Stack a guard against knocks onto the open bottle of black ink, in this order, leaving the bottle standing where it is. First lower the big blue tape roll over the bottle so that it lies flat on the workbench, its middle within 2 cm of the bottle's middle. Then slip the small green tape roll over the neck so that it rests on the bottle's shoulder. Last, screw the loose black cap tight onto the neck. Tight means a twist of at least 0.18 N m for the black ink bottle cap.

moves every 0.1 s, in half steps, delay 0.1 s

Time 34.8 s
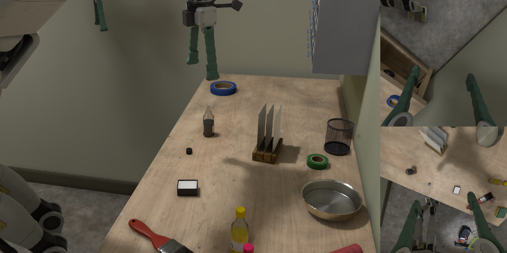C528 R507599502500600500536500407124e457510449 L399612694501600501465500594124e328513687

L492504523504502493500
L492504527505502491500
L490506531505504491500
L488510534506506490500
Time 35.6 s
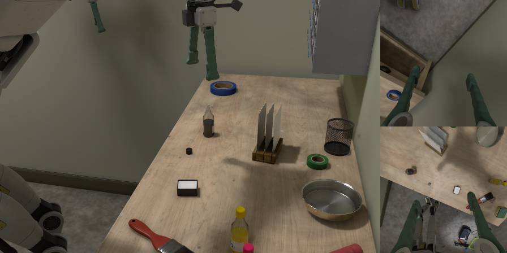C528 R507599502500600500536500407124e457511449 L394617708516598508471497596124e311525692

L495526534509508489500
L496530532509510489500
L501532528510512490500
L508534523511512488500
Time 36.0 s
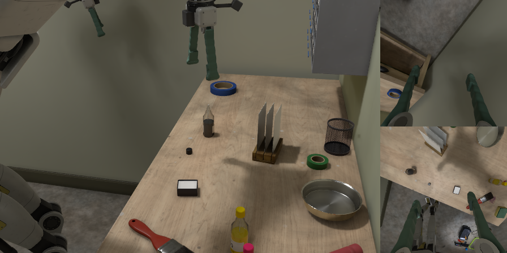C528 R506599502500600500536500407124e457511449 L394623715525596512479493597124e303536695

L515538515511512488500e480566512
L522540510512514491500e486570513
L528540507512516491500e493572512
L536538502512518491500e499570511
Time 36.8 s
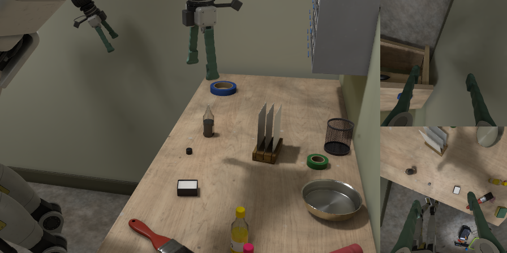C528 R506599502500600500536500407124e457510449 L409639715543588520503476597124e304569699

L567520474517522491500e537550504
L574512470518524492500e538550505
L571508467517524494500e544548504
L571502464517522494500e549542502
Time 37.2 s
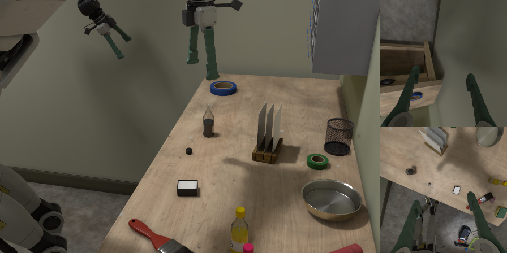C528 R506599502500600500536500407124e457510449 L425643709552583523519463591124e312580701

L572498462519520495500e554534502
L570492461519520495500e549528502
L565488461519520495500e548526500
L561486461517520494500e548524497
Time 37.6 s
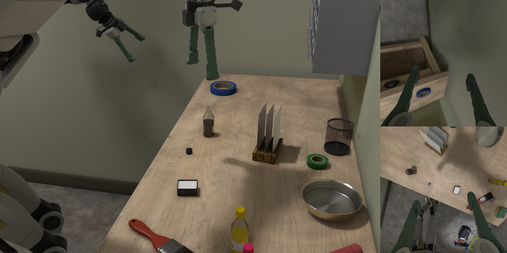C528 R506599502500600500536500407124e457510449 L440641700559577526531450581124e324587701

L557482463517518494500e543518497
L552482465516516495500e543512497
L547480469514514496500e540508497
L541482472514512496500e536508497
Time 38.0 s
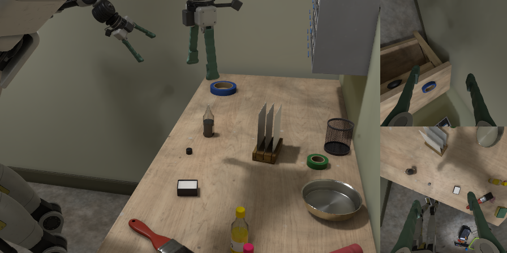C528 R506599502500600500536500407124e457511449 L452637692564572527539439569124e334590700

L534484476514510496500e530506496
L526486478511508497500e524502498
L520488484506506497500
L514494487504506500500
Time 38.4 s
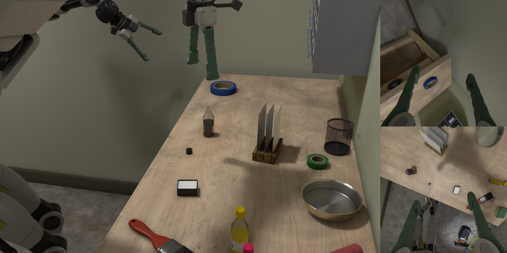C528 R506599502500600500536500407124e457511449 L458634688568568528541433562124e340591699

L510494494503504499500
hold
hold
hold
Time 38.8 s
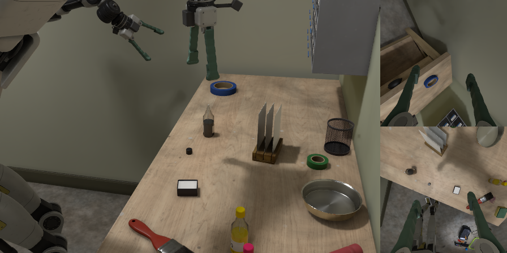C528 R506599502500600500536500407124e457511449 L459634687569567528542432560124e341591699

hold
R501500498
R503502495503500499500
R505502491504500500500
R505502487504500500500
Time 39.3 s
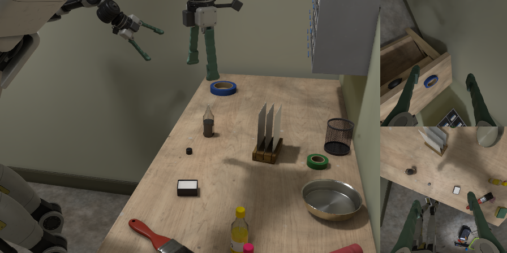C528 R507599501500600501536501407124e457511447 L459634687569567528542432560124e341591699

R507502483507500499500
R508504482508500498500
R510504478510500499500e491506463
R511506476512502500500e487506458
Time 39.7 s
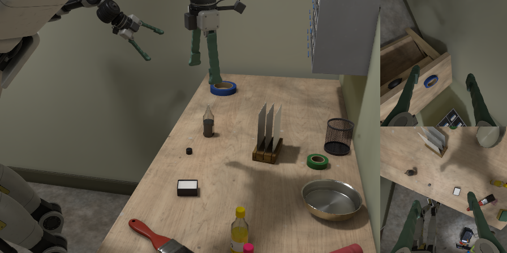C528 R508600497501600507536506407124e456513440 L459634687569567528542432560124e341591699

R510506474513502498500e486512451
R509510471514500496500e486518447
R510510469515500497500e484522443
R510512469517500498500e483526440
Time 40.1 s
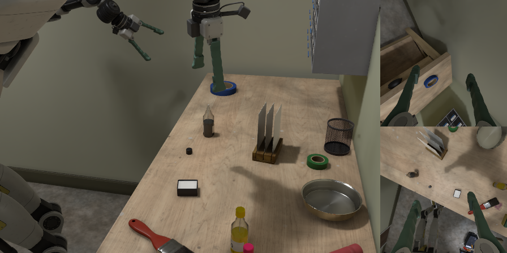C528 R511601491503599517535515408124e453516428 L459634687569567528542432560124e341591699

R508514470520500497500e480528438
R507514472521502496500e476532436
R504516472521502496500e474538435
R503516474522500494500e473542437
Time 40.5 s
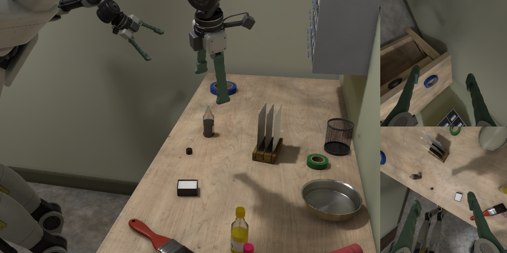C528 R512604485505595531535527411124e448524415 L459634687569567528542432560124e341591699

R504518477522500494500e471546438
R500520479524502495500e470552440
R498520483524502493500e466554442
R499518486524500493500e465556444
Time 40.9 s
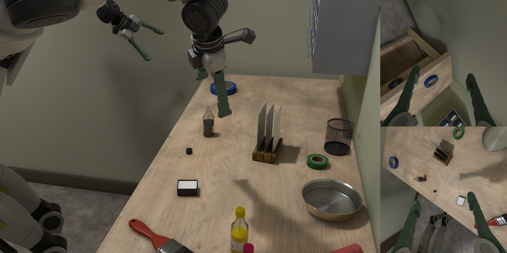C528 R513608480510588547536541416124e440534401 L459634687569567528542432560124e341591699

R496518491524502493500e465560448
R496516495525502491500e463562452
R494518499525502491500e463568456
R495514502527502492500e462566461
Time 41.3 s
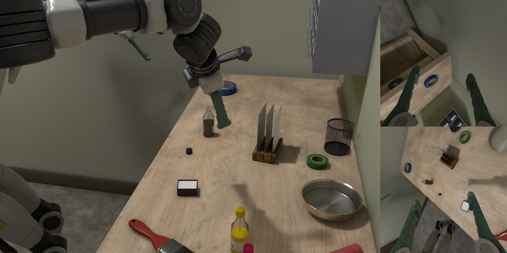C528 R512612478515576563538554425124e433548391 L459634687569567528542432560124e341591699

R493514505526502494500
R493508508525502491500
R492508510524502490500
R493506512523502492500
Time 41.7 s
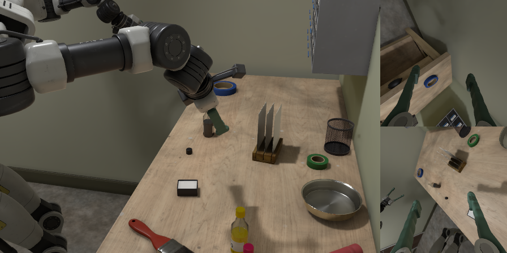C528 R510615479521562576541565436124e425563385 L459634687569567528542432560124e341591699

R494504515523504492500
R494502515523504492500e472564489 L500500500
R494502515520502493500e473564494
R494498515518502492500e477554496
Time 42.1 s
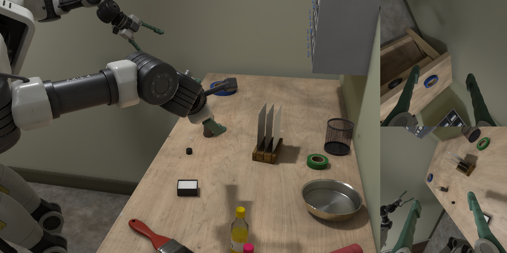C528 R509616482526547585544572447124e419576382 L459634687569567528542432560124e341591699

R494498515517504494500
R495498513516504495500
R496496511515502494500
R497496510512502495500
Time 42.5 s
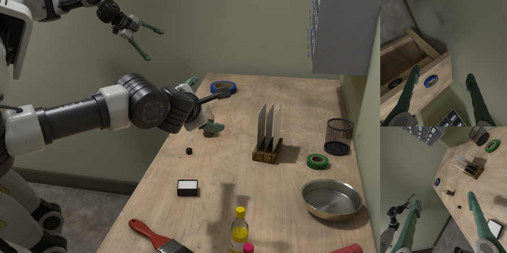C528 R508615486530534589546576455124e415585382 L459634687569567528542432560124e341591699

R496498507509502496500
R496496507508502498500
R499498506505500498500
R501500503504500497500
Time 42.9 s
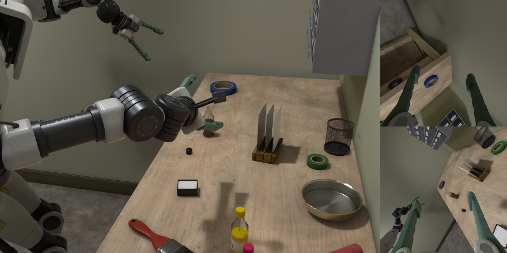C528 R507614487532527591548578460124e413589382 L459634687569567528542432560124e341591699

hold
hold
L510502494506504501500
L524506490513508505500
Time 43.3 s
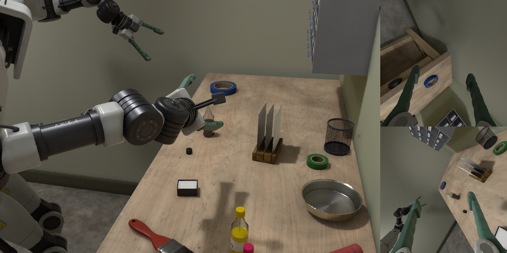C528 R507614488532526591549578461124e412590382 L459634687569567528542432559124e342592699

R500500500 L541512484522514510500
L557516477530520512500
L570516473536524513500
L575520469540526515500
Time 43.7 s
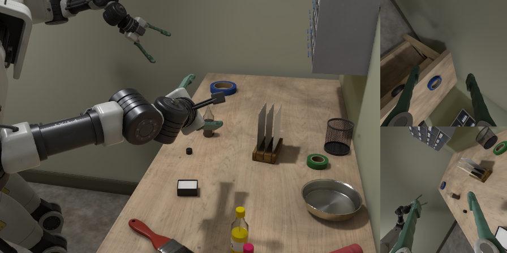C528 R507614488532526591549578461124e412590382 L470636683567567532554426540124e356595694

L578520468541526516500
L578518468541526516500
L577518469540528518500
L577520469540528518500e575486464
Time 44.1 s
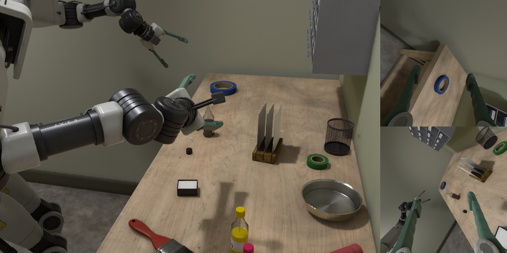C528 R507614488532526591549578461124e412590382 L487641675566564538569427503124e374597686

L575518469542528519500e574478461
L575518469542528519500e571478459
L575516469540528518500e568474456
L574520470539528520500
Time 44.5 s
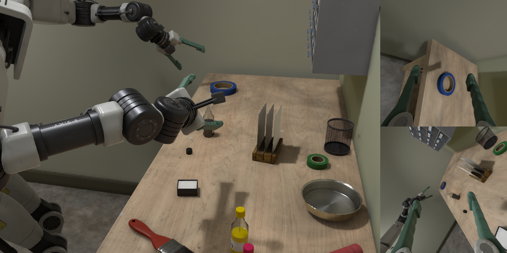C528 R507614488532526591549578461124e412591382 L504645669565561544575443467124e390592677

L574518470539528520500
L573526472539526520500
L573530472539526520500
L568534472537526520500
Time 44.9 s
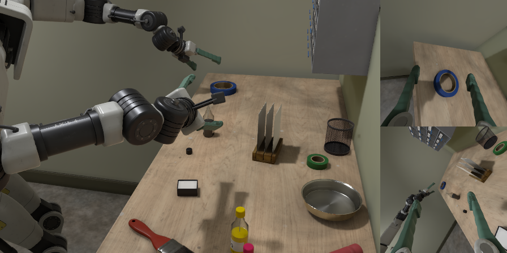C528 R507614488532526591549578461124e412590382 L520650662566557549572470438124e406587662

L559534476533522519500
L549534482526518515500
L535528487517512510500
L521520491512508507500
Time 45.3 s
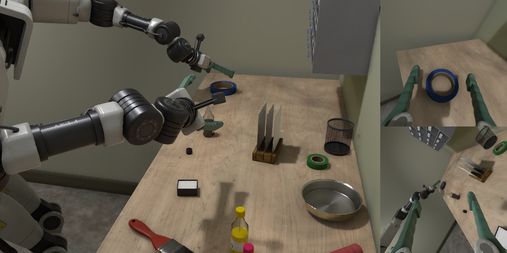C528 R507614488532526591549578461124e412590382 L532657657566554552564496423124e415587646

L510510494
hold
hold
hold
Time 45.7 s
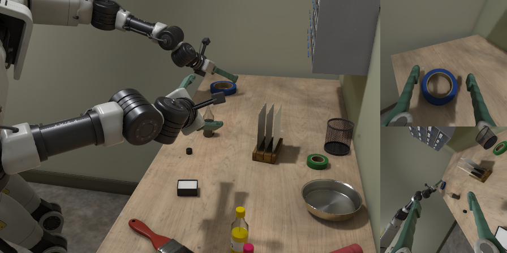C528 R507614487532526591549578461124e412590382 L534659656566553553562500422124e416587644

hold
L499510502
L500520504501502498500
L499536506
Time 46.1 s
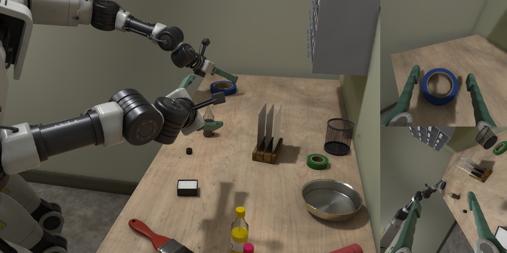C528 R507614488532526591549578461124e412591382 L534661657567553552562500421124e416588644

L499546506
L499544502
L500534500500500500483
L499524497
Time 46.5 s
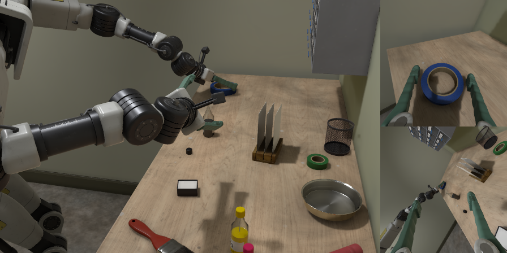C528 R507614488532526591549578461124e412590382 L534670658567553552562500421124e416594640

L500512500
L499506502
hold
hold
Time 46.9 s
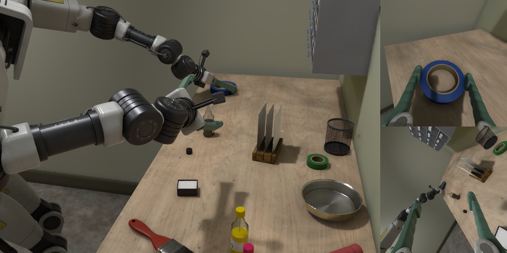C528 R507614488532526591549578461124e412590382 L534672657567553552562500421113e416595639

hold
hold
R515504497500500500465 L500494500
R529506493498502499500 L499486497
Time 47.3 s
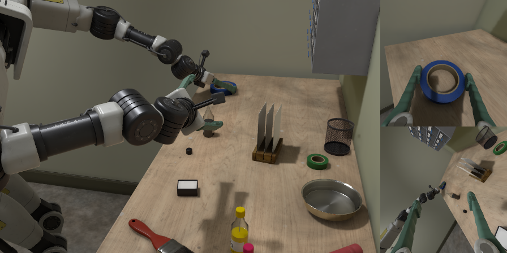C528 R508615487532526591549578461124e413590383 L534671657567553552561500421113e415595640

R533506493497502498500 L500478496
R532508492497502498500e524466502 L500476491499502502500
R533508491e526462503 L500474488499504502500
R533508491497502498500e527472506 L500476488499504502500
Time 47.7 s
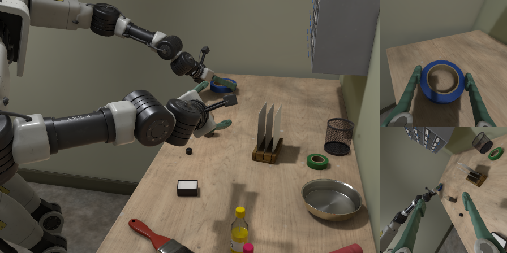C528 R516616485533527590549577459089e419583383 L534666656568553551560500420113e415591643

R535508490 L497480489499504502500
R538508489497502498500 L498476483499506502500
R538508489497504496500 L499474474499508502500
R537510491497504498500e517542519 L497476469496508503500
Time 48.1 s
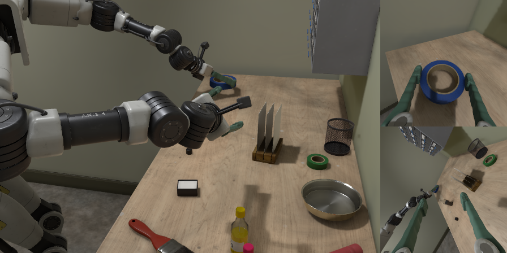C528 R524618483535528589550575456089e424584386 L534661651569555547556500417113e415587646

R537510491497502498500e524544523 L497476469496508503500
R540510490497502498500e526534524 L497474469498510503500
R549512486495502497500e534534530 L496474459498512503500
R564514483493504496500e546538541 L495468442496518503500e499470513
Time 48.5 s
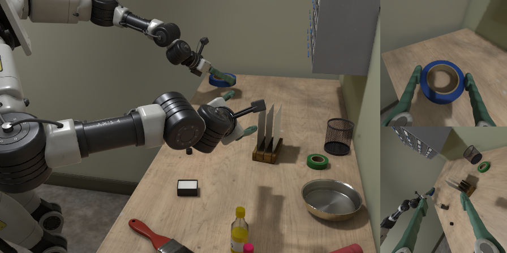C528 R533620481537530588551573454089e430593391 L533656644571557541550499413113e414583649

R572518483493504496500e554534551 L493470430495522504500
R578522491490504494500e563526560 L491468422495524504500
R584530501484506491500e568522568 L490466415494526503500
R587538517477508487500e565512568 L490466407495528502500
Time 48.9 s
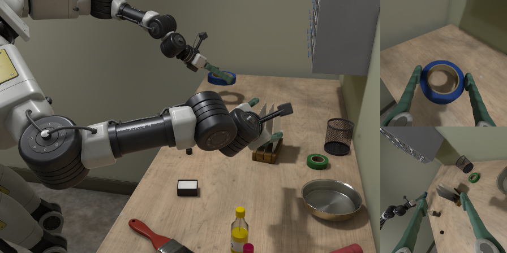C528 R550626478541535584553566447089e444600405 L530649626576560525533497406113e414577652

R585544532471508486500e560502568 L490462403496530500500
R584550542466510483500e553498564 L487466396496534500500
R580556549464510482500 L483468394497536501500
R576556552464510482500 L483468394498536499500
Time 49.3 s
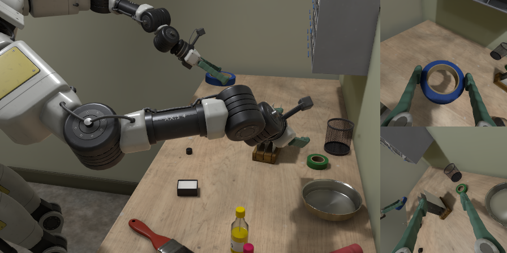C528 R569636487550548573557545431089e457599420 L527641604580560504509495401113e414572653

R574560553464510482500 L481474395499536497500
R572564552464510482500 L477478393499536497500
R568566550465508485500 L474482394501538498500
R561564543468508487500 L473488396503538495500
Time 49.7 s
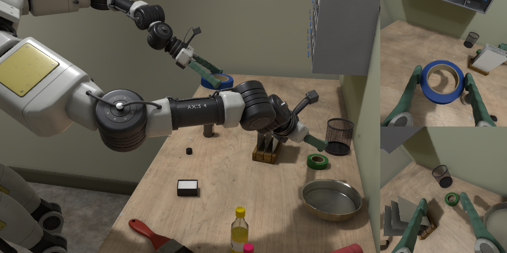C528 R584650499559558556558519420089e466599438 L522636580579559482481496402113e415569652

R551558535473508487500 L472496398502536492500
R538548526480506491500 L474504403499534493500
R528534516488504493500 L478508417499530493500
R518520508491504495500 L483512440499522493500e507510488
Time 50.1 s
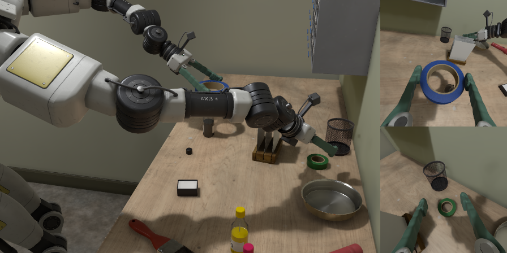C528 R593660505564562545556502417089e471598454 L517636559575555463457498410113e416571648

R507510504 L488510459499514493500
L493506476500508496500
hold
hold
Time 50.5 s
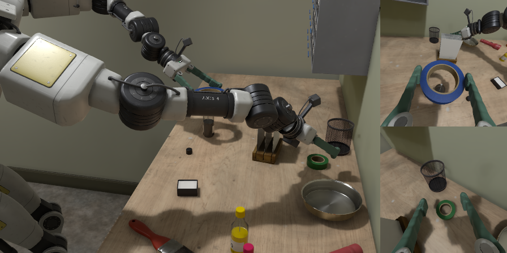C528 R594661506565562543555500417089e471599455 L515638553574553458451500413113e417573647

hold
hold
R498508499 L499508502
R498518499 L497518501
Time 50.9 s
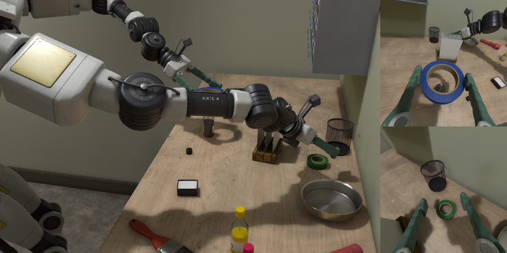C528 R594662506566562543555500416089e471599455 L515639554574553458451500413113e417573647

R499532502501500498500 L496534500
R499540502 L495546502
R500540500 L496560503500502500500
R502528501500500500465 L499566502
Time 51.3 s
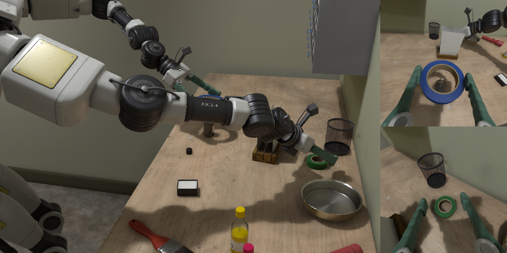C528 R594670506566561544555500416089e471601460 L514649554573553458450500413113e417579646

R500518500 L497570501
R498510499 L498568499
R500504500 L498564499e499536481
L498558499
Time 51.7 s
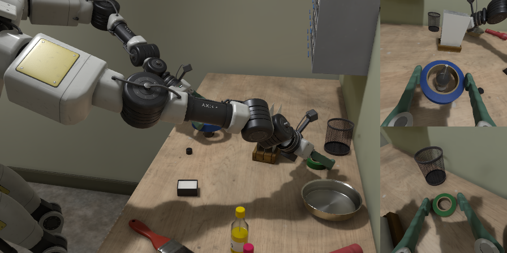C528 R594672506566561544555500417061e471601463 L514664554573553458450500413113e416589643

L500544500
L498532499
L500518500
L500512500500500500511
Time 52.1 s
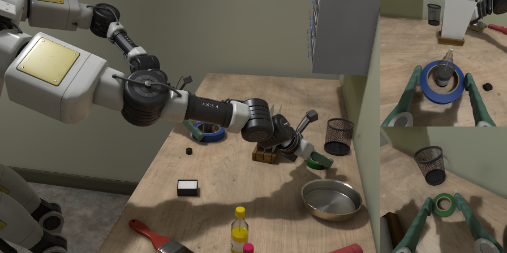C528 R594672506566561544555500417059e471601464 L514671554573553458450500413113e415594641

hold
L499506502
hold
R500500500
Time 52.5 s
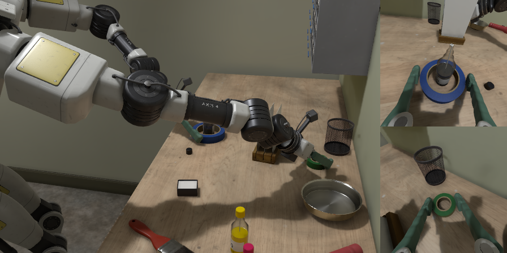C528 R594672506566561544555500417059e471601464 L514672554573553458450500413124e415594640

L500498500
hold
hold
hold
R500492500 L500492500
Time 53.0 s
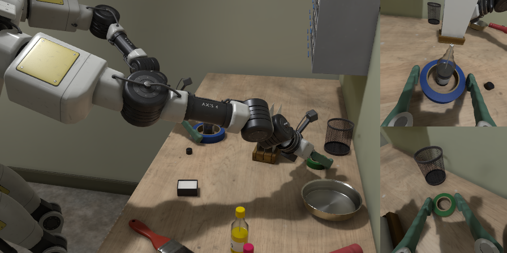C528 R594672506566561544555500417059e471601463 L514672554573553458450500413124e415594640

R500482500 L497482501
R497466498500498500500 L490468506
R491450500501494498500 L479460513498500499500
R486428501503486495500 L458458527497502498500
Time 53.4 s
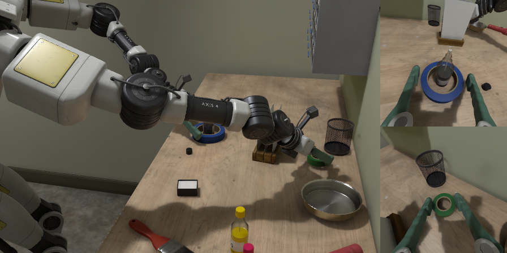C528 R593667506566561544556500417059e470601456 L512667555574553458450500413124e414590645

R477410503504478493500 L437462538496504495460
R470400504506472490500 L437474543492508489460
R463400505508468486500 L447488541488512484460e451514567
R461404504507464483500 L463502534484514480500e453534552
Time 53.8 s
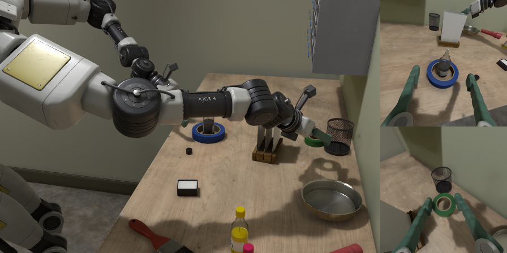C528 R588647507561555556569498427059e468597441 L500660563575547453447499415121e406589661

R459408507508462482500 L477508529481514473460e455552535
R447418516505462482500 L477504529482512474460e458552527
R436426528502462485500 L475492528485508478472
R422448541497462489500 L485494515491504483500
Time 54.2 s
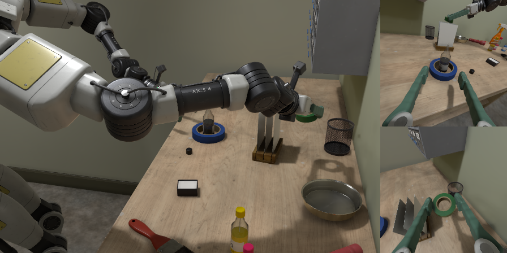C528 R578628509550546573585489448059e466593432 L494660570576527441439499421066e397598668

R415472553493464496500 L498500499494502490500
R414492560488466500500 L505500496496502495500
R415504562486466504500
R416510565487468507500
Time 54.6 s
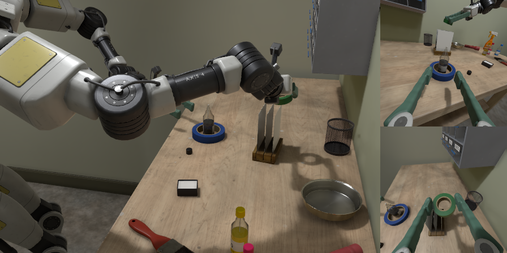C528 R559623521532550581595484472059e466590431 L493660570576520439437500422060e396601667

R415516567486468508500
R416520565488468509500
R417524562488468509500
R419526563491468509500e516484541
